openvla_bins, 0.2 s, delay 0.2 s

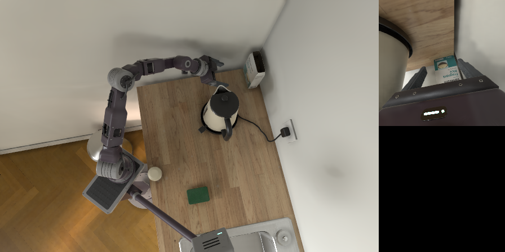R 155 -237 1096, 70 2 72, -17 -96 20, 94. Camera 1127, -1 -23 -97

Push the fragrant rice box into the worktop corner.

done
